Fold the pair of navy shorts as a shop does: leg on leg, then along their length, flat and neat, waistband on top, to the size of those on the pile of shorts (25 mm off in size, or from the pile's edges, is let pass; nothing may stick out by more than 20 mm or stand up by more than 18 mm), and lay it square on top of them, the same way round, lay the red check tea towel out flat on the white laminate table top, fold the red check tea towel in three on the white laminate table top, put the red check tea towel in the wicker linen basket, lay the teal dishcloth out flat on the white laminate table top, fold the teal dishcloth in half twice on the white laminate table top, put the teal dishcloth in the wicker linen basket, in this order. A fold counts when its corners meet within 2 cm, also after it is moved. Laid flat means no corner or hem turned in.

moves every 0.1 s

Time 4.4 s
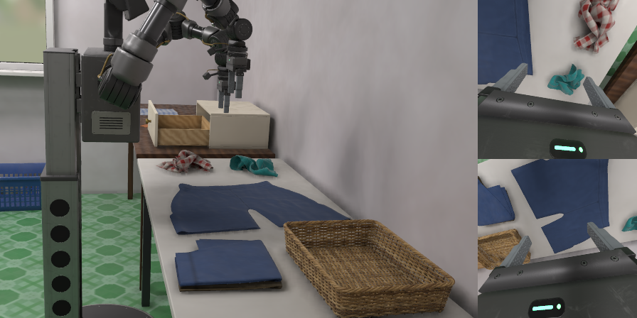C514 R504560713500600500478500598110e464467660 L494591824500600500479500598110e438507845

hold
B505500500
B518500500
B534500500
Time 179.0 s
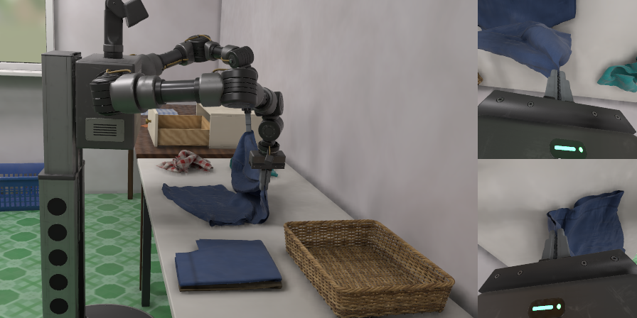C514 R533633686497599517402501479003e507544624 L521605787511598482505517598003e466529837

hold
hold
hold
hold
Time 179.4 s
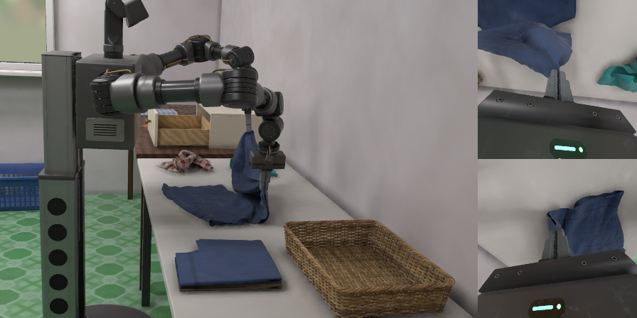C514 R533633686497599517402500479003e507544624 L521606787511598482506517598003e466529837

hold
hold
hold
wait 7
R500499500 L499498500
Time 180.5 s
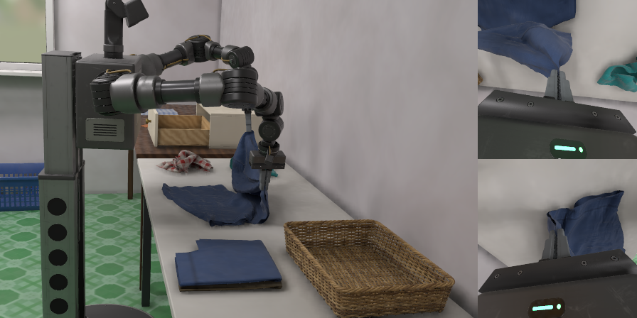C514 R533633686497599517402500479003e507544624 L521606787511598482506517598003e466529837

R500496499 L497495501
R500493499 L495492501
R500491498 L494490501500500501500e496491500
R499491498 L493489501e495487499
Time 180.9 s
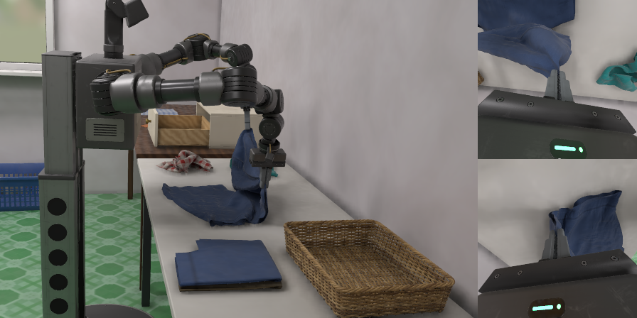C514 R533631685497599517402500479003e507542623 L520603788511598482506517598003e464527837

R500491498 L492489501501500501500e494487500
R500491498 L491490502501499501500e494489500
R500492499 L490491502501500502500e494491501
R499493499 L490493502e495494501
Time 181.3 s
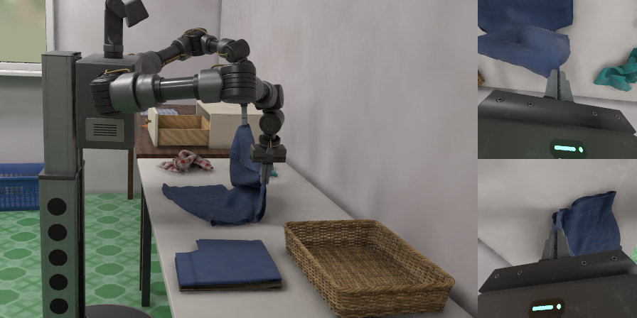C514 R533627685497599517402500478003e506540622 L516599788509598483505516599003e462523837

R499495498 L490495502501500502500
R499497498 L489497501
R498500498 L489500500500501502500
R497503498499500498500 L489504500500502501500
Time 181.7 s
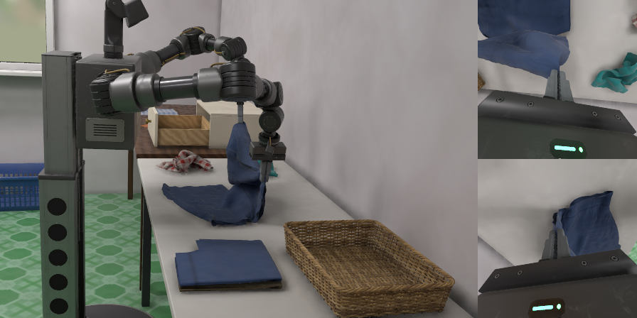C514 R533626685497598517402501478003e506539622 L512597788507598484505516599003e460522839

R495506498498500497500 L489509500500502501500
R493508497498500497500 L488513499500503501500
R492510497498501497500 L488516499500503502500
R492510497498501497500 L488516498500503502500
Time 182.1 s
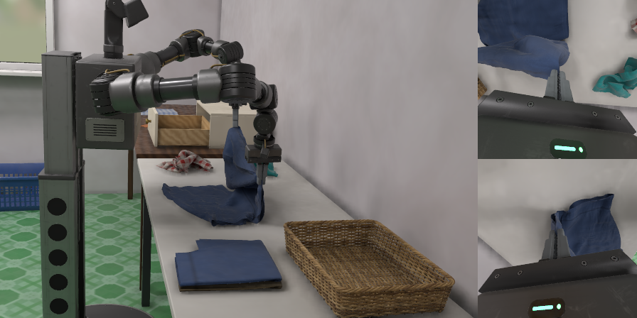C514 R530629684501599515402504479003e506540621 L507603788504598483509517598003e459525841

R492509497498500498500 L488515498
R492509498499500498500 L486514498500502502500
R492508498499500497500 L486513498500502502500
R492508498499500497500 L486513497500502502500
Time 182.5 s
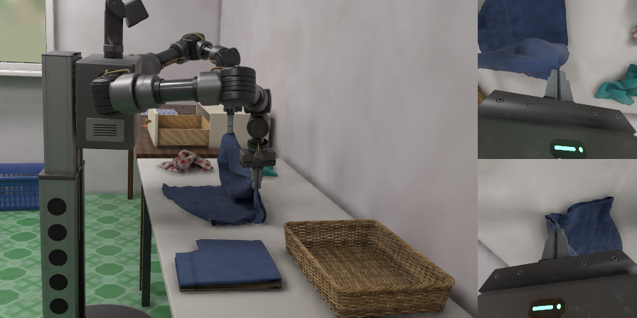C514 R527632684505599513403508479003e506542620 L502609787501598483511517598003e459528842

R492509498499500498500 L487513497500502502500e501503500
R492509498499500498500 L487512497501502502500
R493507498500501497500 L487512497501502502500
R493506498500501497500 L487511497500502502500
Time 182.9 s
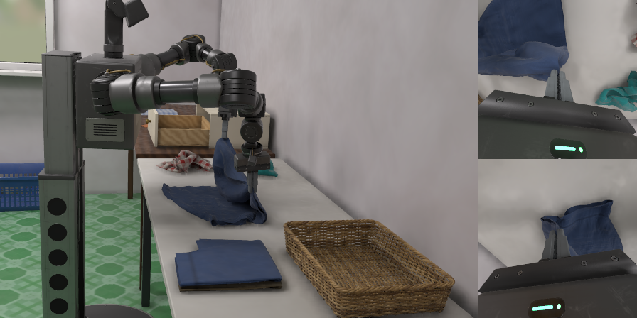C514 R524636683509599513403511479003e506544619 L496614786498599484513516598003e459530843

R493506499499500498500 L487510498
R493506499499500498500 L488510498500501501500
R494506499 L490509498500501501500
R495505499500500499500 L491507498500501502500
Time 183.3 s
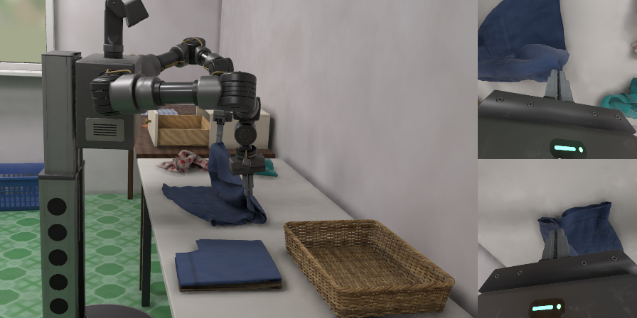C514 R521638683511599512403514479003e506546619 L492618785497599483515517597003e459533844

R496505498500500499500 L491506498
R496504499 L493505498500501501500
R497502499500500499500 L496503499
hold
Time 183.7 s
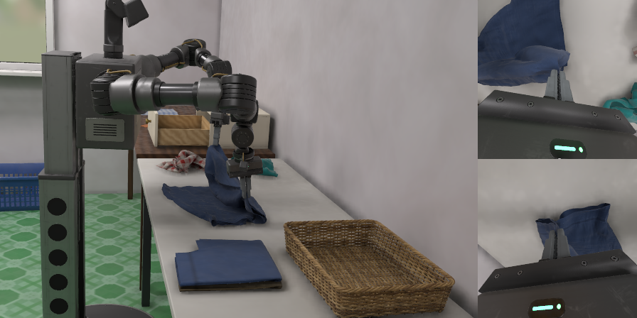C514 R519640683513598512403515479003e506547619 L489621784495598483515518597003e459534844

hold
hold
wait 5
R499498500 L499496501
R498497499 L499491501
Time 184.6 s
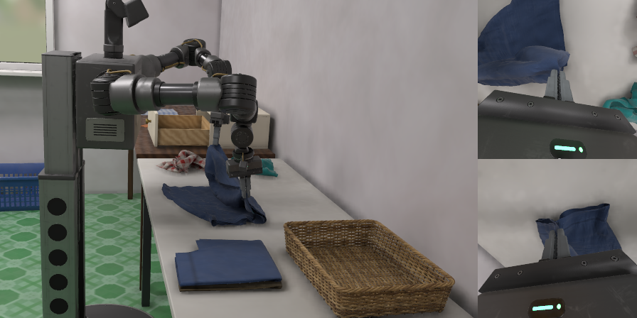C514 R519639683513598512403515479003e506547619 L489620784495598483516518597003e459534844

R498496499 L498488501
R497496498 L497488501
R497497498 L497489501
R497497499 L497489501
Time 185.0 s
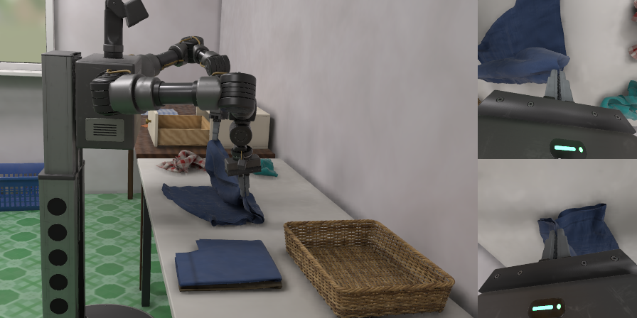C514 R518638682513598512403515479003e506546618 L488616784495598483516518597003e457531845

R497497499 L497490501
R496498498 L496492502
R496499498e500496502 L495495501
R496499498499500499500 L494497500501501501500
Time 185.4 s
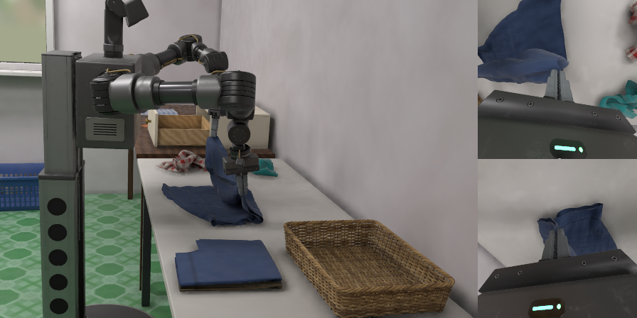C514 R516637682513598512403515479003e506545618 L486612784495598483516518597003e456530846

R496500498 L494500500501501502500
R496502497499500498500 L493502500500501502500
R496503497 L492502500500501503500
R496503497499501498500 L491503500500502503500
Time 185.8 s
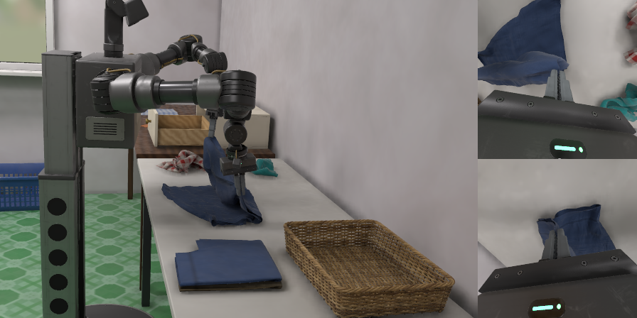C514 R515638682515598512404517479003e506545618 L484613784492598483516518597003e456530846

R496504497499501498500 L490505499
R495505497499500498500 L489507499501502502500
R495505498499500498500 L488509499501501503500
R496506498499500498500 L488510499500501503500
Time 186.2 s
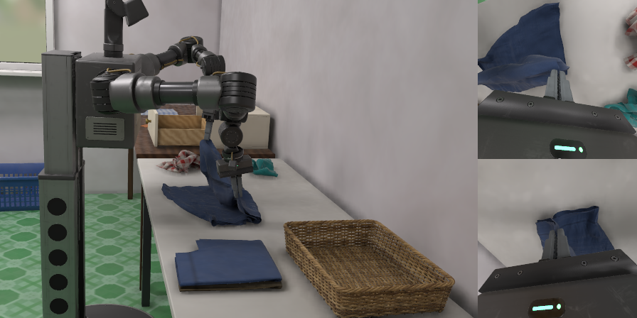C514 R512640681518598511404520479003e506546619 L479616783489598483518519597003e457531846

R496506498499500498500 L488511499500501503500
R495507498499501498500 L487513499500502503500
R496507498499501498500 L487514498e503505497
R496508498 L487515498501501502500
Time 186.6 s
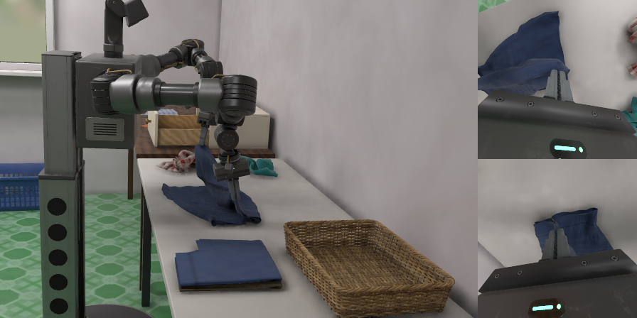C514 R511642681520597511405522480003e507548620 L475621782486597483519520596003e457534846

R496508498499500498500 L488514499501501502500
R496507498 L489514499500501502500
R496507498 L489515499500501502500
R497507498499500499500 L490514499500501502500
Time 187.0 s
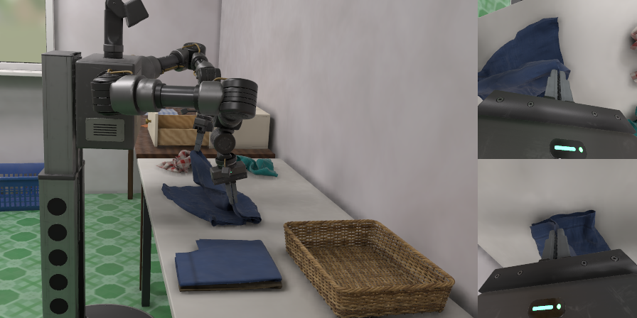C514 R509645681521597510405523479003e507550621 L470628781483597483519520596003e459538846

L493509499
hold
hold
hold
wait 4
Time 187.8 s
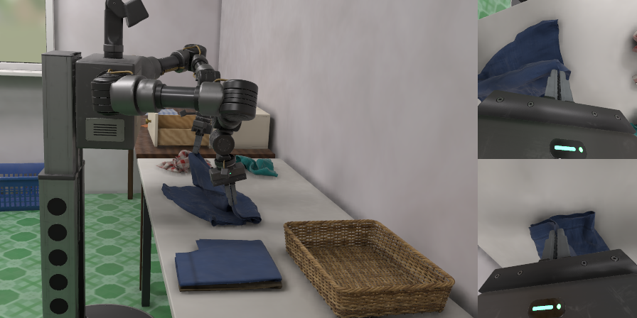C514 R509646681522597510405524479003e507551621 L469629781482597483519520596003e459540846

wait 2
R499501498 L497502502501501501500
R498502497 L494505502
R498503497499501499500 L493506502501501502500
R497504497 L492507502
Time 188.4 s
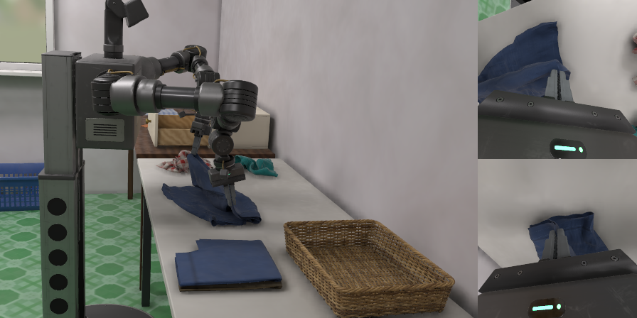C514 R508647680522597510405524480003e507552621 L467631781481597483520520596003e460541846

R497504496498500500500 L491507503501501502500
R497504495498500500500 L490508503501501502500
R497504495 L490509503501502503500
R496505495 L489510503502502503500
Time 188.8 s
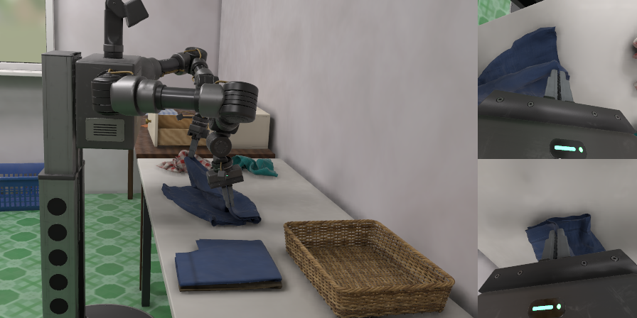C514 R506648680522597509405524479003e508553622 L464634781479596484521521596003e460544846

R496506494 L489510503502502503500
R496506494498500499500 L488510503502502503500
R496506494 L487511503502502503500
R496506494498501499500 L486512504502502503500
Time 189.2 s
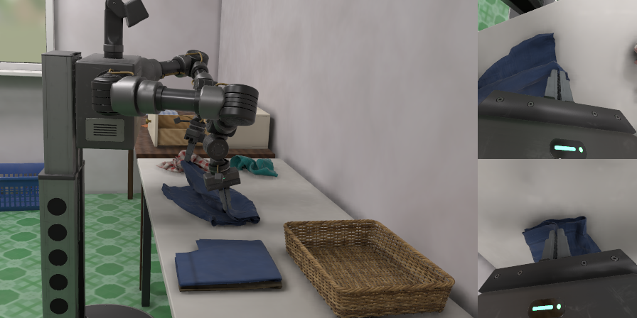C514 R504650679522597509405524479003e508555622 L460638781476596485522520595003e461547845

R497506494498501499500e501500505 L486512504502502503500
R497506494 L485512503502502504500
R497507494497501499500 L484513503502503504500
R497507493 L484513503502503504500
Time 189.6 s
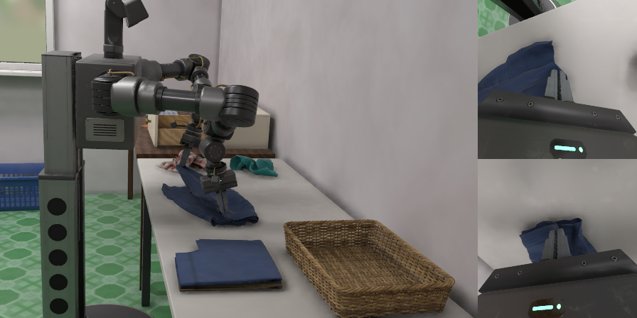C514 R502652679523597509405524479003e508556624 L456643781473595485522521595003e462552845

R497507493 L483513503502503504500
R497507493 L483513503502503504500e506509496
R497507493497500499500 L484513503502503504500e506508494
R498507492 L485513503502503504500
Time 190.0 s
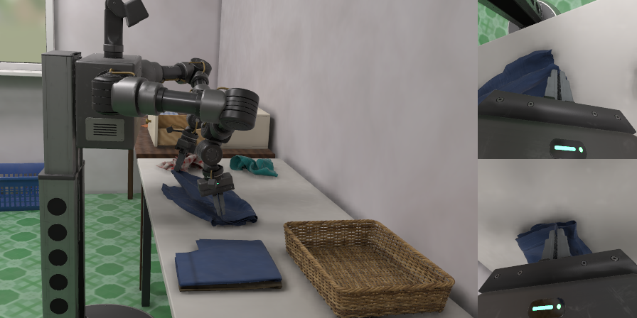C514 R499655678523597508405524479003e508558625 L451649780469594486524522595003e464556844

R499507493497501499500 L485513504502503504500
R499507493 L486512504
R499506494 L487511503503502503500
R499505494 L487510503503502503500
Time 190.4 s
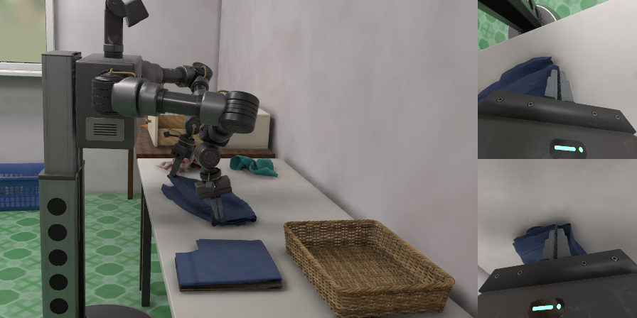C514 R498658678523597507405524479003e508561626 L447654779467593487525522594003e465560842

R500505493 L488510504503502503500
R500505493 L489509504502502503500
R500505494 L489508504502502503500
R500504495 L490508505
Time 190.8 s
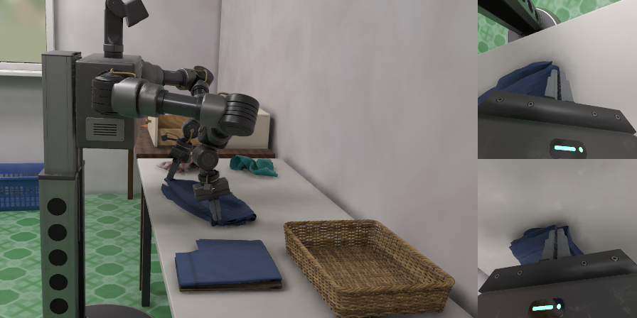C514 R496659678523597507405524479003e508562627 L444657779465593487525522594003e466564841

R501504494 L491507505503502503500
R502504494 L492506505
L493504505
R503501494
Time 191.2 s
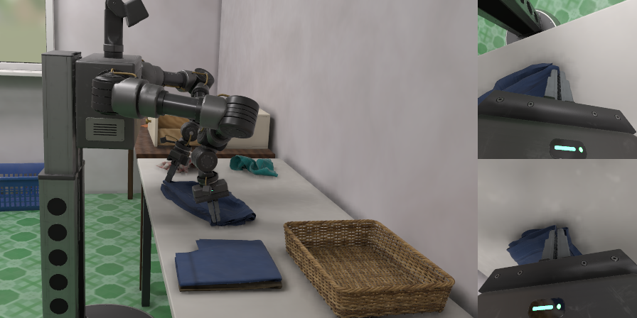C514 R496661678523597507405524479003e508564627 L443659778464592488525522594003e467566840

hold
hold
L497501500
L500501496502502502510
L499500498
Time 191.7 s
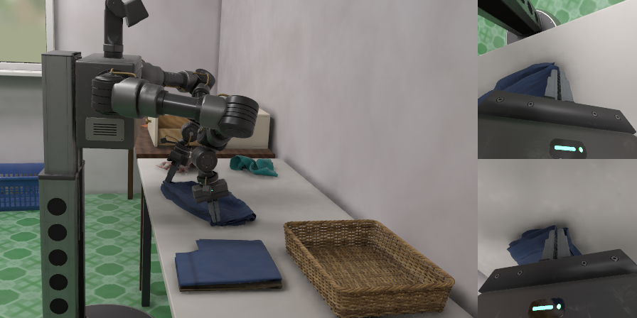C514 R496660677523597507405524479003e508564627 L443659777463592489525522594007e468566839

L498499502502501501520
L499498502
L499498502500500500514
L499498502
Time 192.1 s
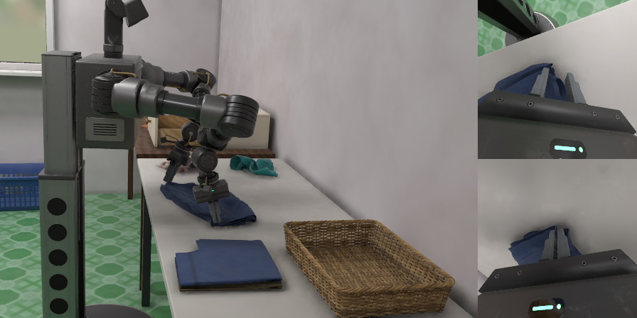C514 R496661676524597505405524479003e508563627 L442659778462592490526521594040e469566838

L500498501
hold
hold
hold
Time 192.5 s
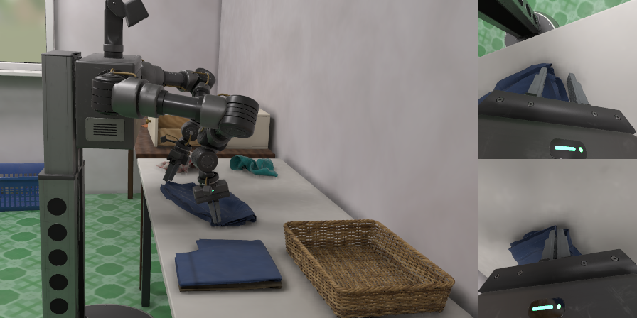C514 R496661676524597505405524479003e508563627 L442658778462592490526521594040e468566839

L501489502500500500503
L502478504500500500505
L502475504
L501480503500501501500
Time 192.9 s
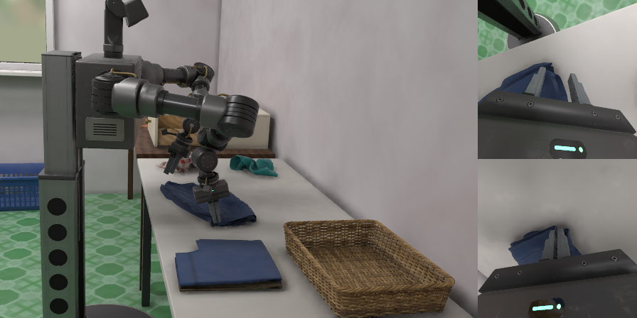C514 R496661676524597505405524479003e508563627 L443651780462592490526521594045e467560841

L502486501498504500500
L502492500496508499500
L502495500495510499500e499492500
L502496500494511499500e498494502
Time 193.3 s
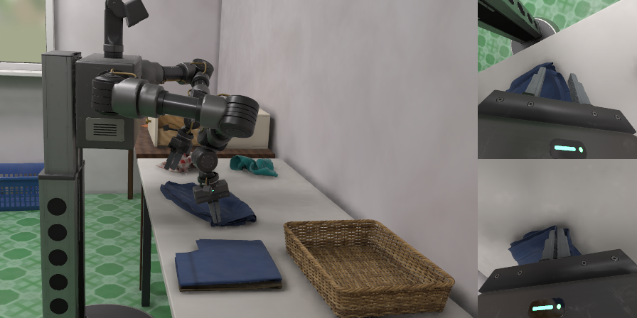C514 R496661676524597505405524479003e508563627 L444647780462592489537526589045e466556842

L502495500494511499500
L501496500494511499500
L502496500495511498500
L502496500494512498500
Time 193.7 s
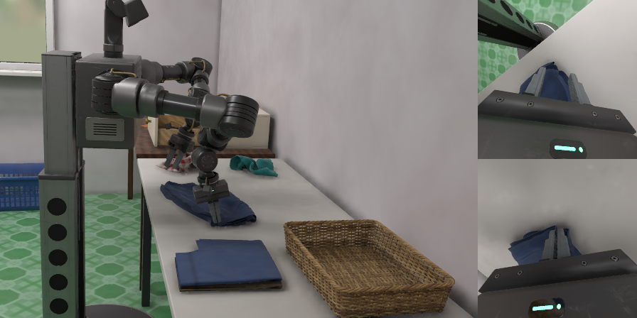C514 R496661676524597505405524479003e508563627 L445645780462592488550531581045e465554843

L501497500494512499500
L501497500494512499500
L501497500494511499500
L502498500494511498500
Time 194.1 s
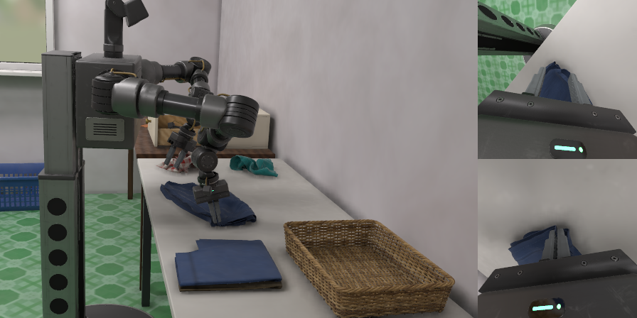C514 R496661676524597505405524479003e508563627 L445644780461591486564537568045e463554844

L501498500494511498500
L501498500495511499500
L501498500495511499500
L501499499494511499500
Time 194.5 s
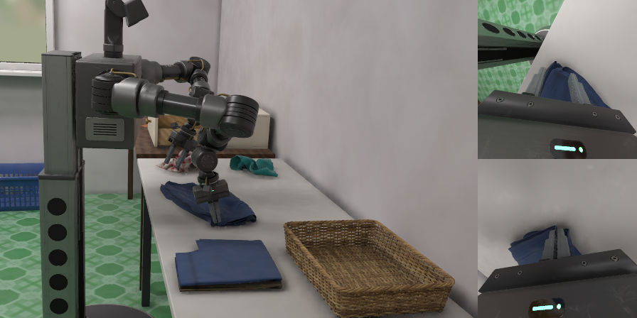C514 R496661676524597505405524479003e508563627 L446643780461591485576541551045e463554845

L500499499494511499500
L500499500495510498500
L500499500496509498500
L500499500496509499500
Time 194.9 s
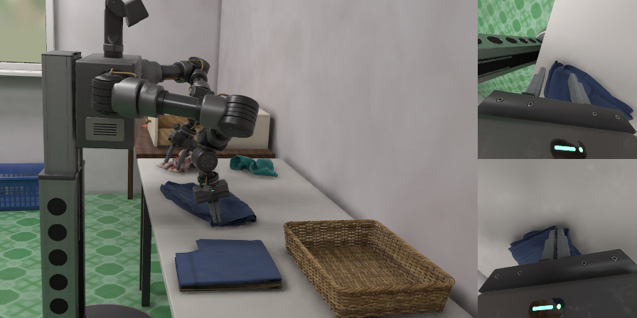C514 R496661676524597505405524479003e508563627 L446643780460590484583543536045e462554845

L500500499496509499500
L500500499496507499500e500498501
L500500500497504500500
hold
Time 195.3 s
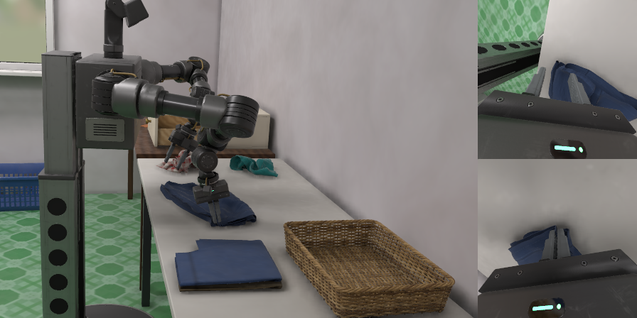C514 R496661676524597505405524479003e508563627 L446643780459590483586544526045e462554845

hold
hold
L501500502500504499500
L501500505499507497500
L502500507498509497500
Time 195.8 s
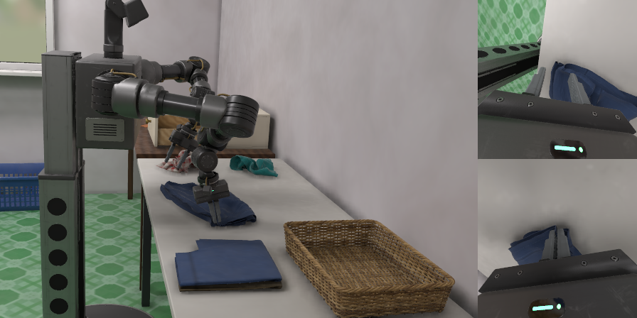C514 R496661676524597505405524479003e508563627 L446643781460590484588543522045e462553845

L502501508498510497500
L502501508498511497500
L502501507498512496497
L503502507498513496500
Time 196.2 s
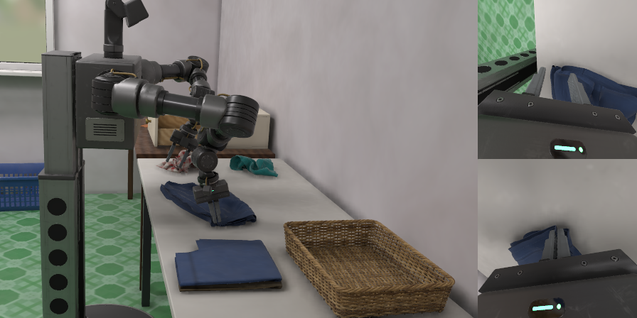C514 R496661676524597505405524479003e508563627 L447643784462592487592539506045e461553846

L503502508498514495500
L503502508497514495500
L504503507497514495500
L504504507498515496500
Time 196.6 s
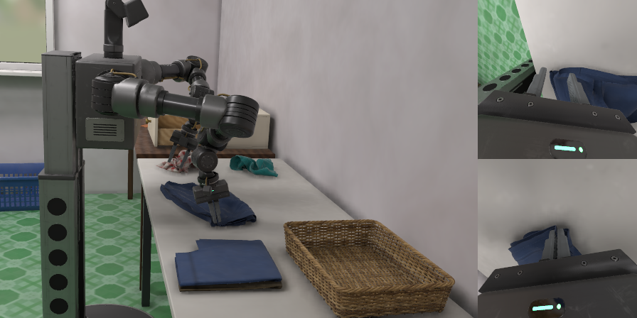C514 R496661676524597505405524479003e508563627 L449644787466594491594532485042e460553847

L504504506498516495500e502498500
L504504505497516495500e500499500
L504504505497517495497e499501501
L504505505497517494500e498503503
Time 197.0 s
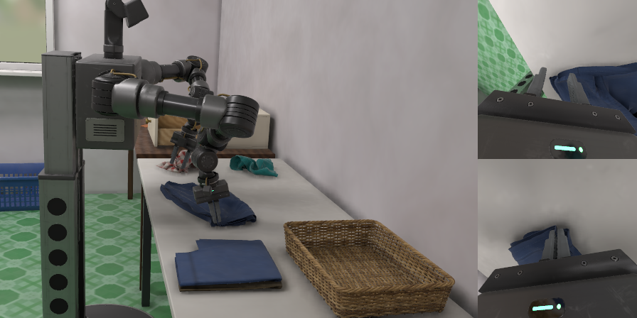C514 R496661676524597505405524479003e508563627 L451646790471596495589525462042e460553847

L504505505496518494500e497501502
L504505503496518494500e497502503
L503507502497517494500
L504506502497518494500
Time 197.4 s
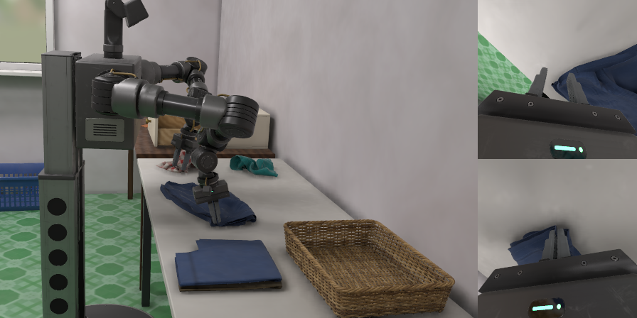C514 R496661676524597505405524479003e508564627 L452648791478597496579516441039e459555848

L505506502497518495500
L504509501498518495500
L504511499498517496500
L504514497498517496500
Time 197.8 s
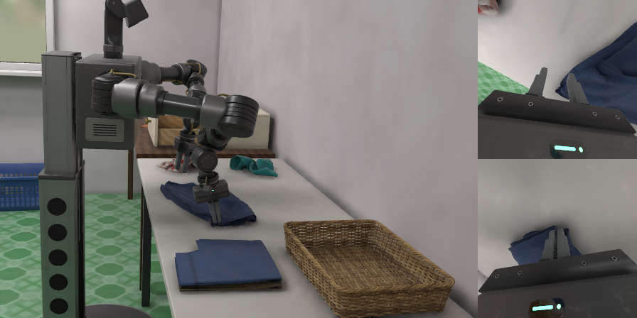C514 R496661676524597505405524479003e508563627 L454652792484599497559507419039e459558848

L504516497499517496500
L504517496499517496500
L504516495499517496500
L503513495499516496500
